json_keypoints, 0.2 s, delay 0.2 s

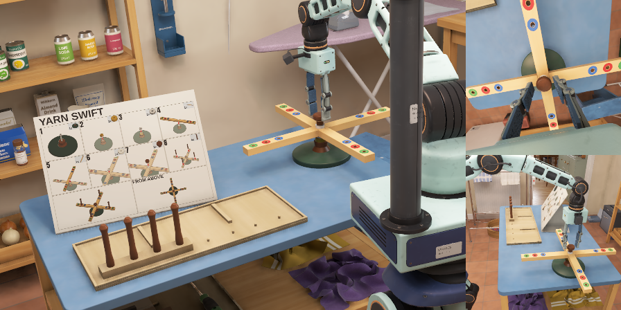R 698 1 963, 1 -1 -100, 97 26 0, 50. Camera -1073 648 1677, 89 -19 -40, -25 -96 -9
{"arm": {"points": [697.8, 2.4, 1083.3, 664.7, -7.5, 963.2, 732.2, 10.4, 963.4]}}

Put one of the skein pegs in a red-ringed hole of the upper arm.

{"arm": {"points": [680.0, 24.8, 1151.8, 648.8, 9.0, 1031.8, 713.8, 34.6, 1031.9]}}
